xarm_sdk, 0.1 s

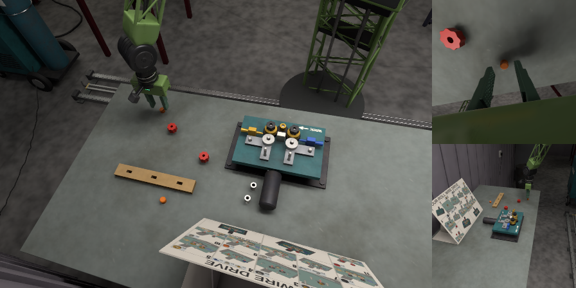R 902 -224 882, -1 0 -100, 45 -89 0, 39. Base. Camera 1200 422 1648, -34 -42 -84, -67 73 -10
arm.set_servo_cartesian([901.5, -223.6, 881.6, -180.0, 0.4, 26.6])
arm.set_gripper_position(320)
base.move(0.0, 0.0, 0.0)

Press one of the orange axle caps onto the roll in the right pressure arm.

arm.set_servo_cartesian([901.6, -223.3, 882.3, -180.1, 0.3, 26.6])
base.move(-0.1, 0.2, 0.0)
